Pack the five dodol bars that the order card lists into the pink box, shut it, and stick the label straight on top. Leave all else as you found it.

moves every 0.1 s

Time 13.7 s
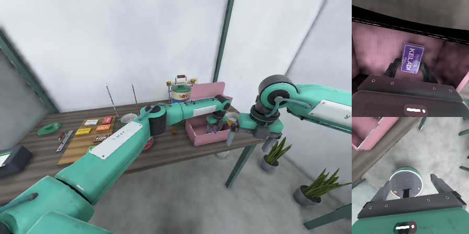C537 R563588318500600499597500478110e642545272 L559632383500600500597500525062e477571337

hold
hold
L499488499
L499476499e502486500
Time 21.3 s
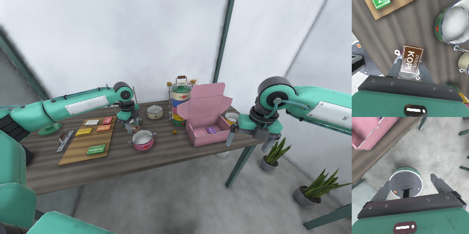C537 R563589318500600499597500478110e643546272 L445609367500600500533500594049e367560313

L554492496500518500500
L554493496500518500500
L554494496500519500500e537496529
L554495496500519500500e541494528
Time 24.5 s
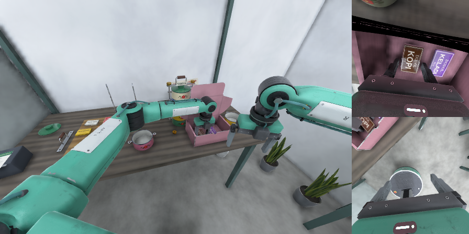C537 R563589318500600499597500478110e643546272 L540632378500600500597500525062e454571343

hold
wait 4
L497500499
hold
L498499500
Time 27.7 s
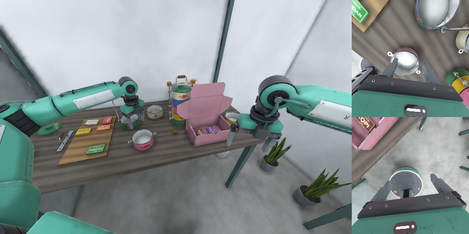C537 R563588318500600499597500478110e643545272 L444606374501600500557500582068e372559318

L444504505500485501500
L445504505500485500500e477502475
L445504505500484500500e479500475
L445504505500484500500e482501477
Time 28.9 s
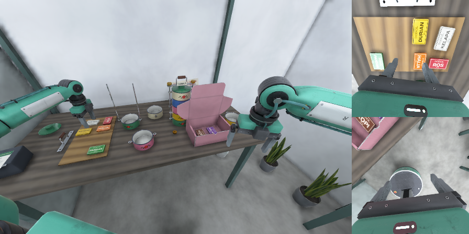C537 R563589318500600499597500478110e643546272 L372611382501600500489500599068e352562291

L446503506500487501500
Re499500501 L451509505501490501500e501499501
L466515503501494501500
L482516502
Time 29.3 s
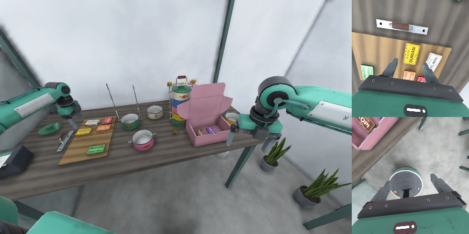C537 R563589318500600499597500478110e643546272 L354615384500600500477500597068e352562291

L493511500
L499503499500500500500
L501499499
hold
L501500499
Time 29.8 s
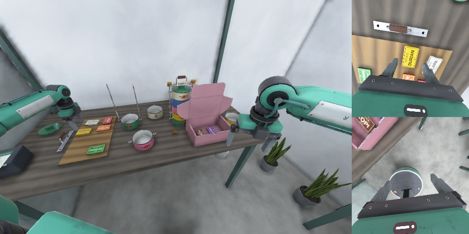C537 R563589318500600499597500478110e643546272 L353618385500600500477500597068e352563291

L504506500
L507514500
L509522500
L508524500
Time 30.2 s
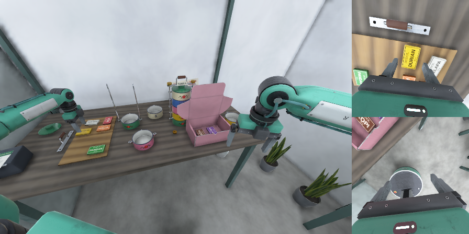C537 R563589318500600499597500478110e643546272 L355624385500600500477500597068e352564292

L506521500500501500500
L503516499
L501509499
hold
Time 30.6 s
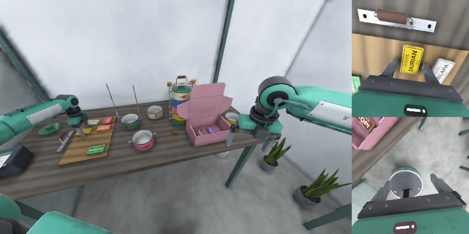C537 R563589318500600499597500478110e643546272 L356632385500600500478500597068e353566292

hold
L501498499500500500477
hold
L500499499
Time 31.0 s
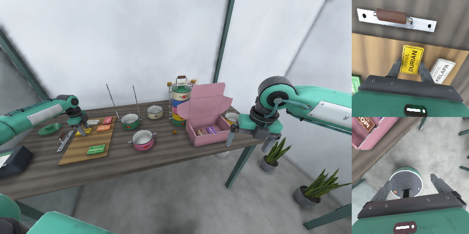C537 R563589318500600499597500478110e643546272 L356632385500600500478500597049e353566293

hold
hold
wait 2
L501488499
L504477498
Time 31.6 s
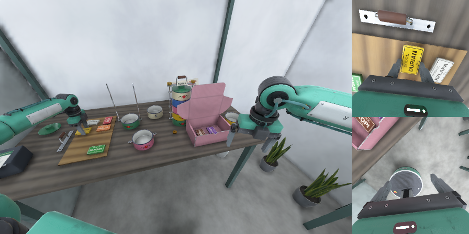C537 R563589318500600499597500478110e643546272 L356629385500600500478501597049e353565292

L517468496
L531466493
L544475491500501500500
L552486490500504500500e501496503
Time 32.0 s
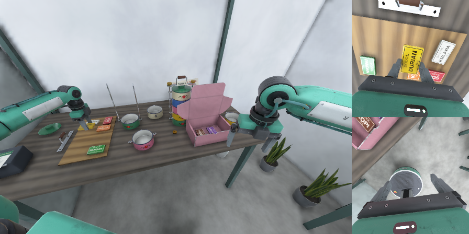C537 R563589318500600499597500478110e643546272 L371618383500600500479500598049e352564291

L556495489500508500500e502497506
L556496489500512500500e505499509
L556495490500515499500e506500513
L557493491500515499500e509498516
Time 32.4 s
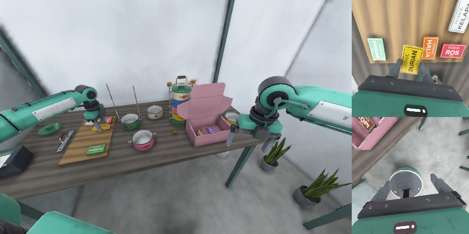C537 R563589318500600499597500478110e643546272 L395616378500600500497500600049e353563294

L556492491500515500500e511498519
L556490490500515500500e514498520
L556490490500515500500e515499523
L556489490500515499500e518498525
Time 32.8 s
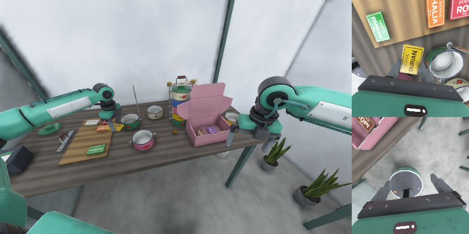C537 R563589318500600499597500478110e643546272 L418613375500600501519499598049e358562301

L556489490499515499500e520497526
L556490489499515500500e522496527
L556491489500514500500
L556492489500514500500
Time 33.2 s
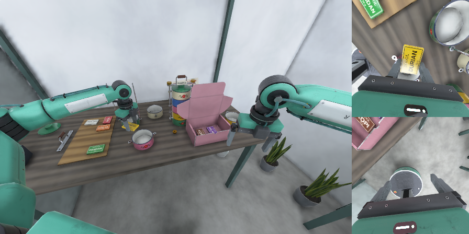C537 R563588318500600499597500478110e643545272 L442608370500600500540500592049e367560312

L555492490500515499500
L556493490500515499500
L556494492500515500500e536496529
L556494494500515500500e540494529
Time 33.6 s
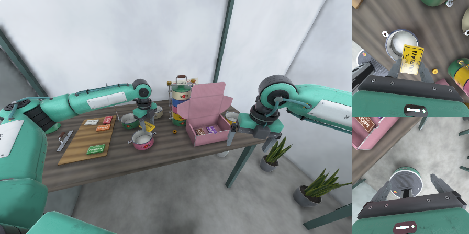C537 R563588318500600499597500478110e643545272 L466606367500600500560500580049e380558325

L556494496500515500500
L556495497501514500500
L556495499501514499500
L556494500500515499500e550495521
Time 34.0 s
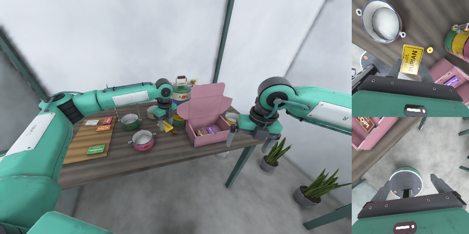C537 R563589318500600499597500478110e643546272 L490605366500600500575500566049e399558336

L556495502500515500500
L556496504501515500500
L556497506501515499500
L555498508500514499500
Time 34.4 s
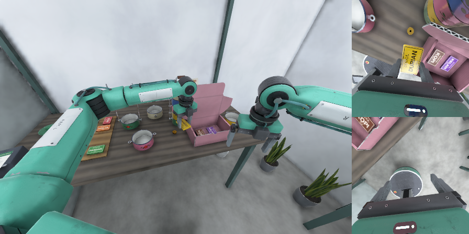C537 R563589318500600499597500478110e643545272 L514604369500600500588500547049e422556343

L554499510500514500500
L554500512501514500500e557497502
L553501515501512499500
L552502517501509499500
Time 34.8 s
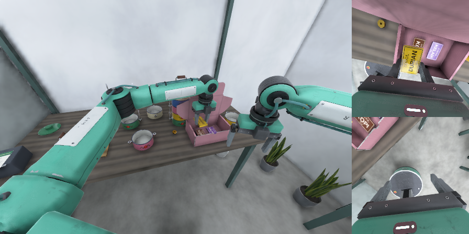C537 R563589318500600499597500478110e643545272 L537604375500600499595500530049e446556344

L551504519501506500500
L548505520501503500500
L537504517
L525502512
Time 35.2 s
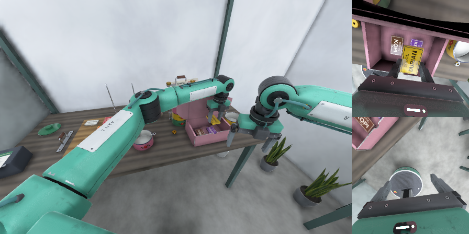C537 R563589318500600499597500478110e642545272 L556607382499600499597501526049e472557339

L511500507501500499500
hold
L498499500
hold
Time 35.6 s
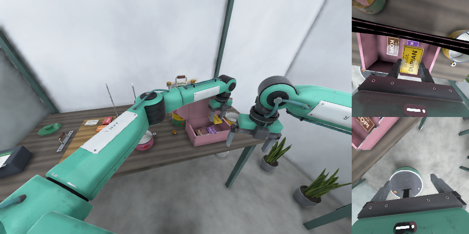C537 R563589318500600499597500478110e642545272 L558607383500600500597500525049e477557337

L499500499
L499507500
L499517501e503508498
L499530501e504515499
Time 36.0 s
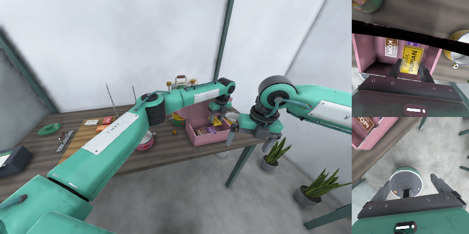C537 R563589318500600499597500478110e642545272 L558612384500600500597500526049e477558337

L499538500e505519499
L499537499e504520498
L498531499
L498520499
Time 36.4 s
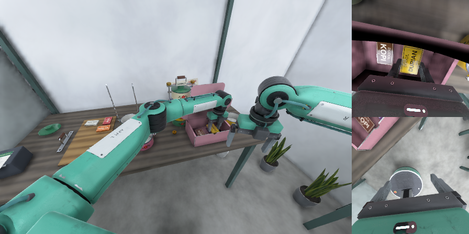C537 R563589318500600499597500478110e642545272 L558628384500600500597500526049e477567337

L498514499500501500513
L499507499
hold
hold
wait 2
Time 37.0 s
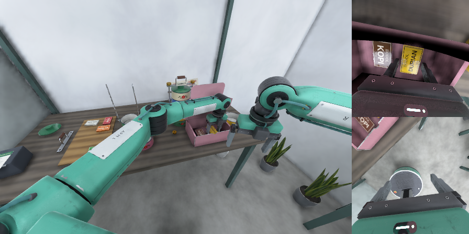C537 R563589318500600499597500478110e642545272 L558631384500600500597500525062e478569337

L499488500
L498476499501499500506
L498460498
L495451497500500500500
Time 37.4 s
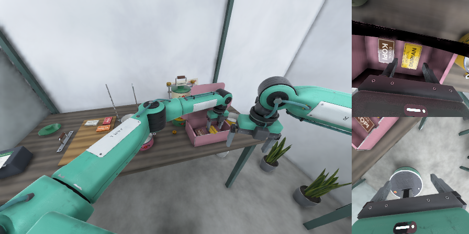C537 R563589318500600499597500478110e642545272 L558621384500600501597500526068e477565337

L482453492e480477508
L467464486e458480513
L454479483e443489514
L448492481e441497512
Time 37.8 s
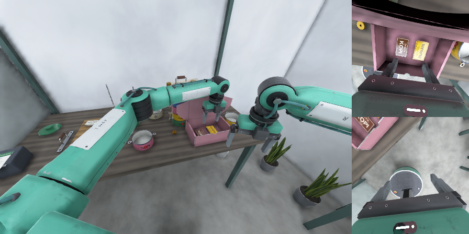C537 R563589318499600499597500478110e642545272 L546606379500600501597500525068e460556342

L445498481499498500500
L444500482499495500500
L443500485499492500500
L442500488499490500500
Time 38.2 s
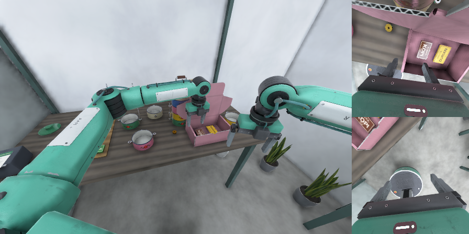C537 R563589318499600499597500478110e643545272 L523605372500600501595499532068e434557344

L442499491499488500500e447501494
L442499493499487500500e446499490
L442498495499487500500
L442499497499487500500
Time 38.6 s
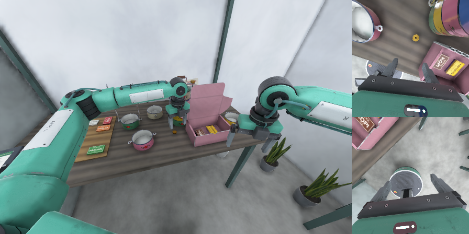C537 R563589318500600499597500478110e643546272 L499605369501600501588499548068e410557340

L443498498499487501500
L443499499500487501500
L443499500500487500500e457500478
L443500501500487500500e457499475
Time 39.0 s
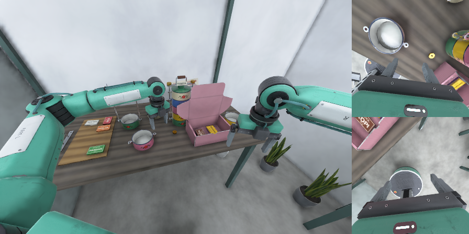C537 R563589318500600499597500478110e643545272 L475604369500600500577499564068e390558331

L443500502500487500500
L444501503499487501500
L444502504499487501500
L444503505500487500500
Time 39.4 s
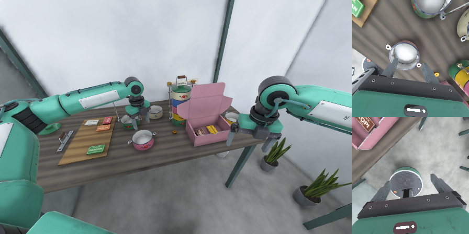C537 R563589318500600499597500478110e643545272 L451605371500600500563500578068e374559319

L444503505501487500500e471502472
L444503506500487501500e475499473
L444503507500487501500
L446504507500487500500
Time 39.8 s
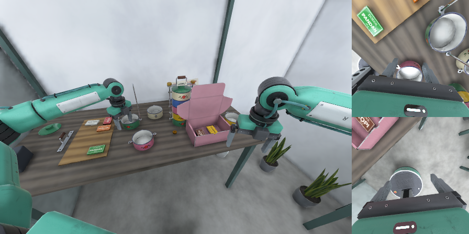C537 R563589318500600499597500478110e643546272 L427607374500600500546500589068e362560307

L445503509500487500500
L445504510500487500500
L445504511500487501500
L446504513500487501500
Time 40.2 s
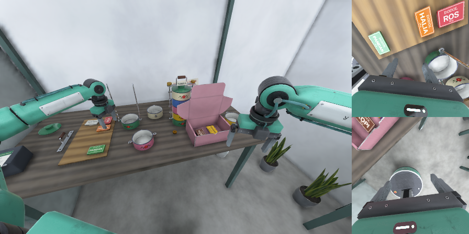C537 R563589318500600499597500478110e643545272 L403609379501600500528500596068e356562298

L447503516500487501500
L448502518501487501500e500498499
L449500521501487501500e504497504
L451499525501487500500e508499512
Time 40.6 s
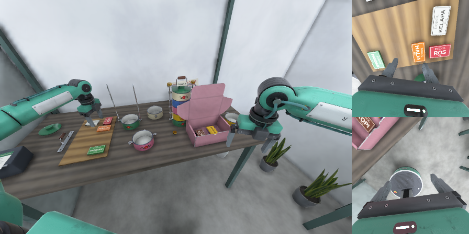C537 R563590318500600499597500478110e643546272 L380611387500600500509500600068e355562297

L453498529500488500500e514499520
L455497532501488501500
L459501534501490501500
L464508533501492501500
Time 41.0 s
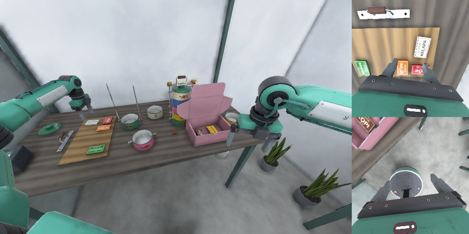C537 R563589318500600499597500478110e643545272 L360611400501600500492500600068e362561307

L476514525
L488516513
L496511505
hold
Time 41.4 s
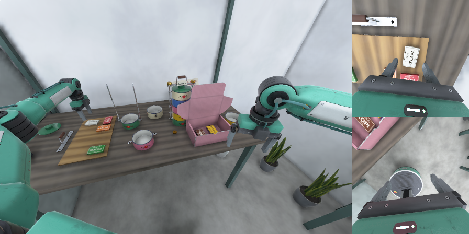C537 R563589318500600499597500478110e643545272 L353618407501600500488500599068e369563315

L501498499500500501500
L502498499
L502500499
L505507499
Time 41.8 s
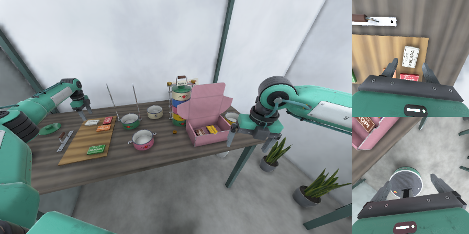C537 R563589318500600499597500478110e643545272 L353618407500600500488500599068e369563315

L507515499
L509522500
L509524500
L506522499
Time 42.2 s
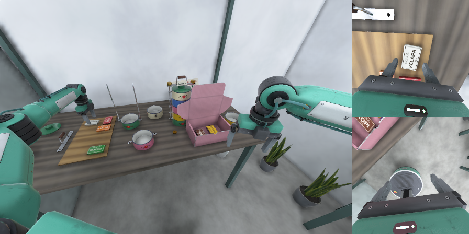C537 R563589318500600499597500478110e643545272 L356627408500600500488500599068e370567315

L502517498
L500508499
hold
L501498499
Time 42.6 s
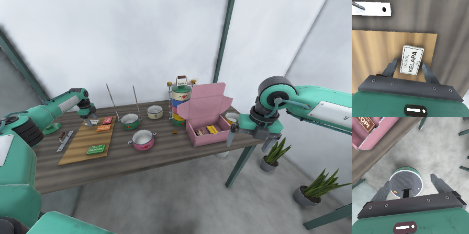C537 R563589318500600499597500478110e643545272 L356632408500600500488500599068e370569315

L501498498500500500477
Le502497501
hold
hold
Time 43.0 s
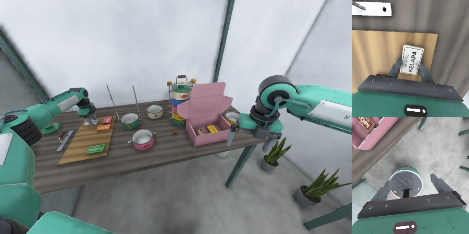C537 R563588318500600499597500478110e643545272 L356631407500600500488500599049e370567315

hold
L501499499
hold
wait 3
L502498498
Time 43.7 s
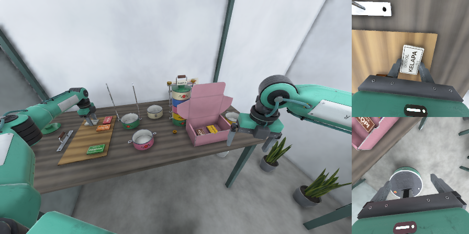C537 R563588318500600499597500478110e643545272 L356631407500600500488500599049e370567315

hold
L502498499
hold
hold
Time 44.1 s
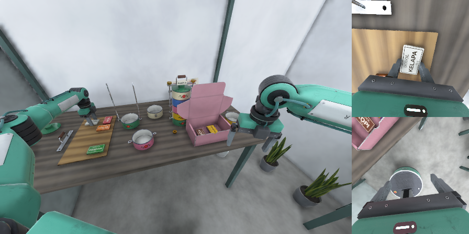C537 R563588318500600499597500478110e643545272 L357631407500600500488500599049e370567315

L500488498
L502477496
L511468485
L521467473501501500500
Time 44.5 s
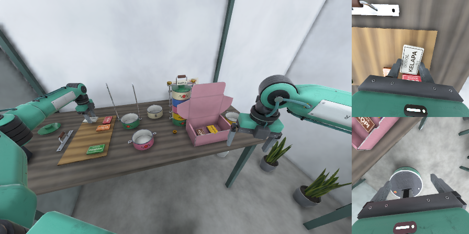C537 R563588318500600499597500478110e643545271 L360622403500600500488500599049e366564312

L530477464500503500500
L537488460500505499500
L544496462499509499500e483498475
L547497465499512499500e488497482
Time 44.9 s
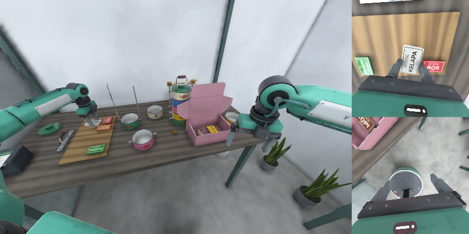C537 R563589318500600499597500478110e643546272 L376618388500600501498499600049e356564298

L551496471499514499500e495498492
L553495476499515500500e499499499
L556493481500515500500
L557492485500515499500
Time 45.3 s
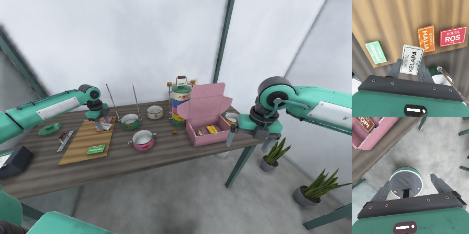C537 R563589318500600499597500478110e643546272 L398616379500600501520499598049e354563296

L557491488499515499500
L557491490499515500500
L558491492500515500500e517497526
L557491492500515500500e520497525
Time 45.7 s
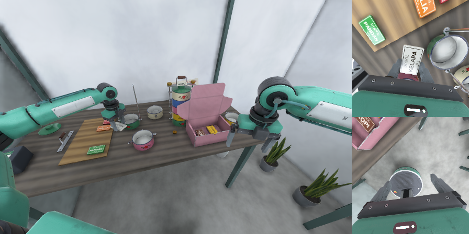C537 R563589318500600499597500478110e643546272 L422613376500600500541500591049e360563304

L557491491500514499500e522497527
L556491491500514499500e525497528
L557492491500515500500e527498529
L556493490500515500500e530499529
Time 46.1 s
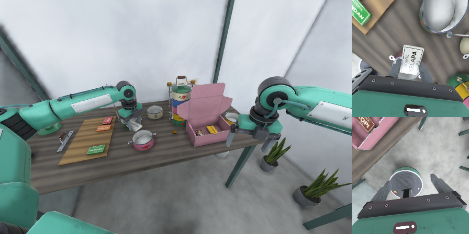C537 R563589318500600499597500478110e643546272 L446610372500600500560500580049e370561315

L556494489500514500500e533498529
L556495489500514500500e536497529
L557494490500515500500e538498528
L557495491500515499500e542496527
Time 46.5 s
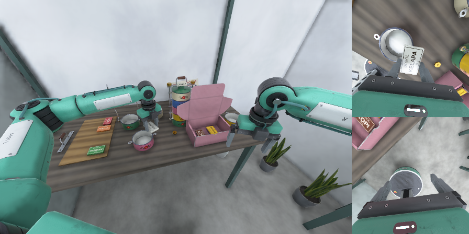C537 R563590318500600499597500478110e643546272 L470608368500600500576500565049e384560327

L556495493500514499500
L556494495500514500500
L557493497500515500500
L557495499501515500500
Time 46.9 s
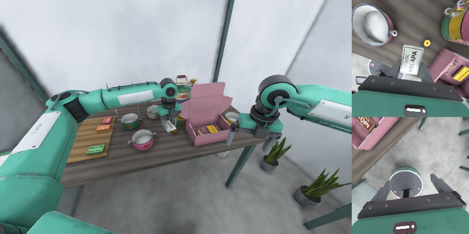C537 R563588318500600499597500478110e643545272 L494605366499600499588501548049e403558338

L556495503501514499500e551498516
L555496506500514499500e553496513
L555498509500513499500e555496510
L555501512501511500500
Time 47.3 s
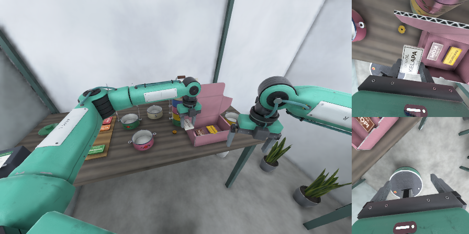C537 R563589318500600499597500478110e643545272 L519605370500600499596500529049e426557344

L553502516501507500500
L549504518
L537505517
L525504513
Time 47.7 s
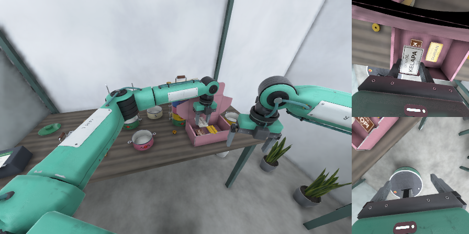C537 R563589318500600499597500478110e642545272 L537607377499600499597501525049e449558344

L511502507
hold
hold
hold
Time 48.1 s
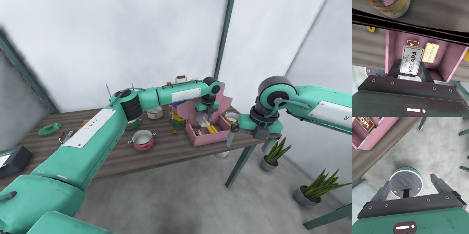C537 R563589318500600499597500478110e643545272 L539607378500600500597500525049e453558344

hold
hold
L498499500
L497499500
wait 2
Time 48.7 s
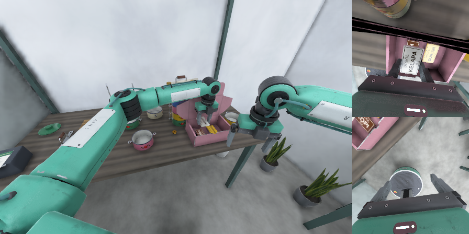C537 R563589318500600499597500478110e643545272 L539607378500600500597500525049e452558344

hold
L499507500
L500517501
L500529501e502514500
